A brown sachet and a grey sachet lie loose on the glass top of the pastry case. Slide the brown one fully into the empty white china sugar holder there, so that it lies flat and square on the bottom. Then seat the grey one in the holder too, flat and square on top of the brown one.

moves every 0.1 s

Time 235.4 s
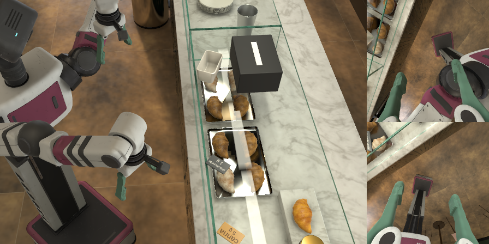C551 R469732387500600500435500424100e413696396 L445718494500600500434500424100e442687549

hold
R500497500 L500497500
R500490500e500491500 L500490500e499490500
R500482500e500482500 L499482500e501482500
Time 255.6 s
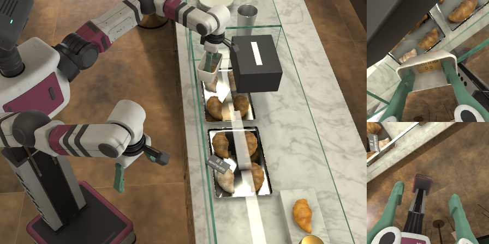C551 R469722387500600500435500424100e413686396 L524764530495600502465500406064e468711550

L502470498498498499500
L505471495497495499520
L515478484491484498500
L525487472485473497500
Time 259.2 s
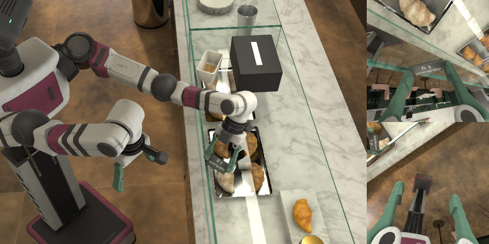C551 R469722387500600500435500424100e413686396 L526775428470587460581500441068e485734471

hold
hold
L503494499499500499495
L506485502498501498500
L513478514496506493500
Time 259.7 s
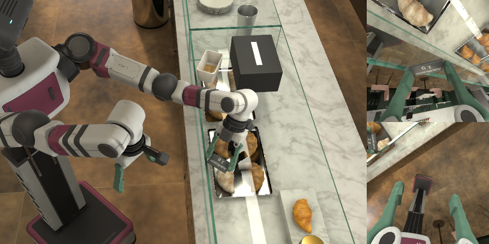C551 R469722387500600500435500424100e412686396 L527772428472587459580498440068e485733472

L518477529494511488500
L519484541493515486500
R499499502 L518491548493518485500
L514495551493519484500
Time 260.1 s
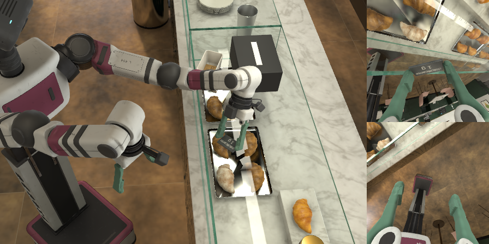C551 R469722387500600500435500424100e412686396 L535765444481587456562476426068e489734486

L509496552494520485500
L501493551495520486500
L494489550497518488500
L488487549499516491500
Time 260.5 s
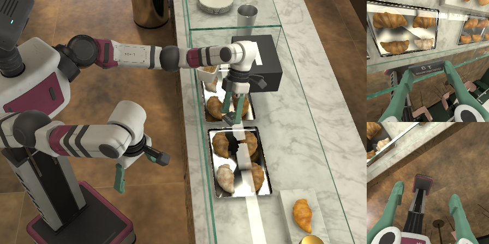C551 R469722387500600500435500424100e413686396 L537762467487588454531460414068e488736510

R499499501 L486485549500513492500
L487484549503511493500
L490485550505510493500
R500500499 L493487551507510492500
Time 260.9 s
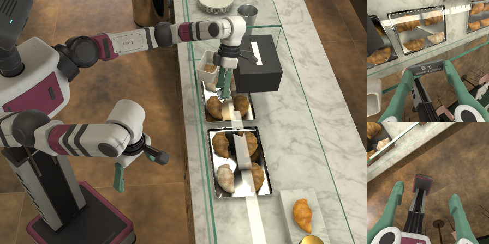C551 R469722387500600500435500424100e413686396 L531755489490591460510461409068e482728531

L495488552510512491500
L495489553513514491500
L495491553515515491500
L493497550517517493500
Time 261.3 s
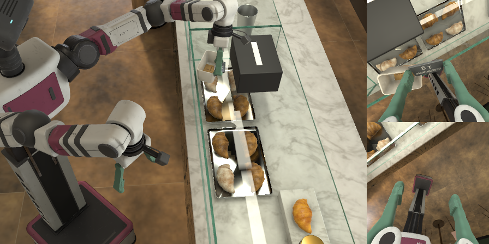C551 R469722387500600500435500424100e412686396 L529751513497598478485478403068e474716544

L491503546517517496500
L491508534513512500500
L492511520509507502500
L495510510506504502500
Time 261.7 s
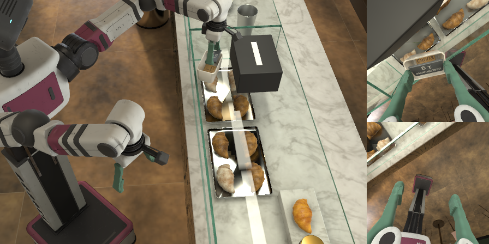C551 R469722387500600500435500424100e413686396 L525754528497600499467498406068e468706548

L497507505503502502500
L498504502
hold
hold
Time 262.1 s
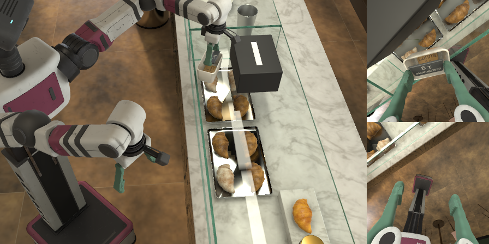C551 R469722387500600500435500424100e413686396 L524756530495600502465500406068e467706548

hold
L496503503e492473497
L493509502e490453488
L495512499e496466485
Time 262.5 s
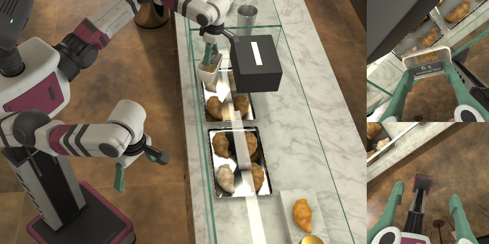C551 R469722387500600500435500424100e413686396 L522758531495600502465500406068e465696546

L497512498e500487491
L499513499e501501500
L500514501e501510506
L500514502e501518510
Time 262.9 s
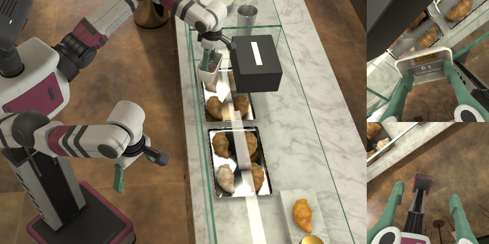C551 R469722387500600500435500424100e413686396 L521764530495600502465500406068e465695545

L499514501e501520511
L499513500e501517508
L499511500
L499508499
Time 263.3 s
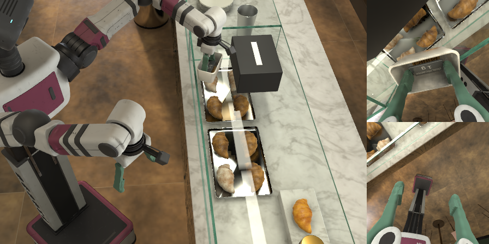C551 R469722387500600500435500424100e413686396 L521770531495600501465499406068e465703549

L500505499500500500510
L500503500500500500505
hold
hold
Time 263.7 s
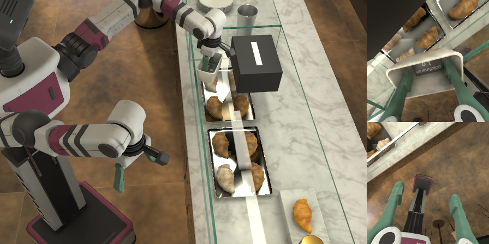C551 R469722387500600500435500424100e413686396 L521771531495600501465500406072e466705550

hold
L500499500500500500490
hold
L500499500500500500496
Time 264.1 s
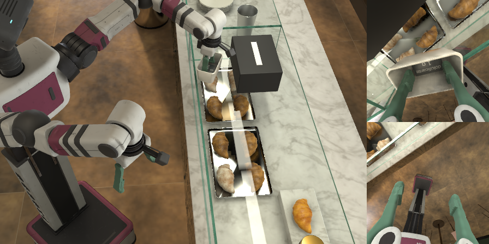C551 R469722387500600500435500424100e413686396 L521771531495600501465500406063e466705550

hold
hold
hold
L499500500
hold
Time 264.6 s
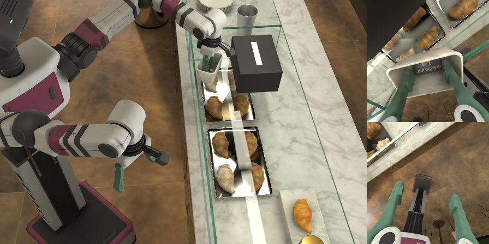C551 R469722387500600500435500424100e413686396 L521771531495600502465500406064e466705550

hold
hold
hold
L501491500
L501482499e499476491
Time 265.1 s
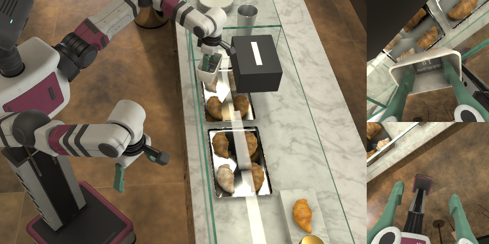C551 R469722387500600500435500424100e413686396 L521768531495600501465499406064e466704549

L501475499e498463483
L501471497501500500500e498476488
L501467495504501499500e498494498
L499464495508502498536
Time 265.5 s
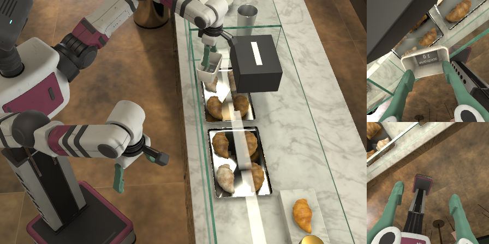C551 R469722387500600500435500424100e413686396 L522755529497600506464504407064e465694545

L495459491514503496500
L491456483517502496500
L488461474505499499500
L487470469491497502500
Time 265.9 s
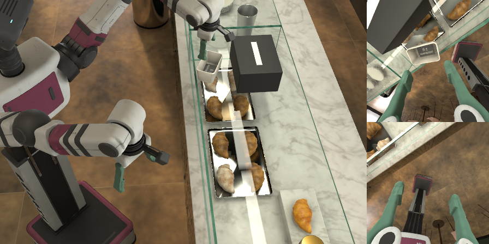C551 R469722387500600500435500424100e413686396 L518737520500598519464517408077e461676533

L492480476486497504500
L497489485487499504500
L500495491491500503500
L500497495495500501500
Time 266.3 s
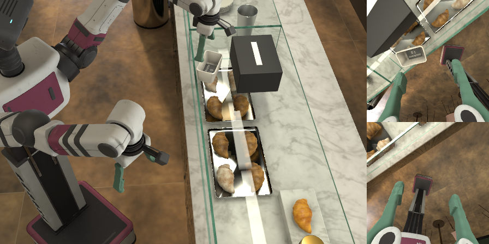C551 R469722388500600500435500424100e412686396 L517733514496600503465501406100e459672528

L500498497498500500500
hold
hold
hold
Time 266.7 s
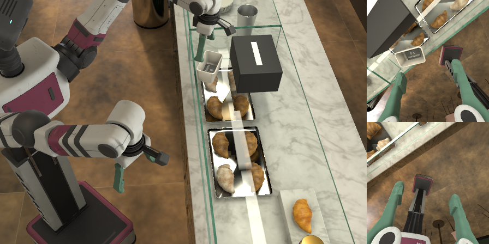C551 R469722387500600500435500424100e413686396 L516732513496600502465501406100e459672528

hold
hold
L500500500
hold
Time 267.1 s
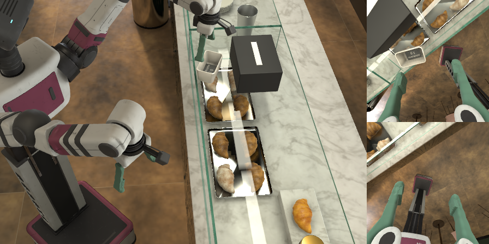C551 R469722387500600500435500424100e413686396 L517732513496600502465500406100e459672528

hold
hold
hold
hold
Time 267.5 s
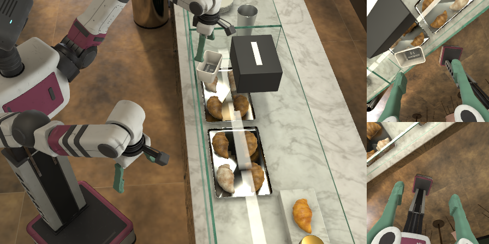C551 R469722387500600500435500424100e413686396 L517732513496600502465500406100e459672528

hold
hold
hold
hold
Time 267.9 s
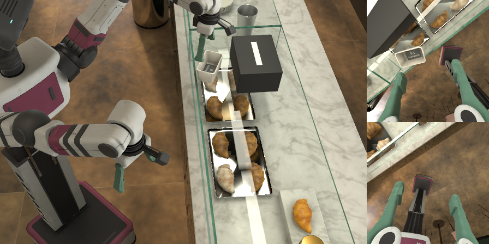C551 R469722387500600500435500424100e413686396 L517732513496600502465500406100e459672528

done
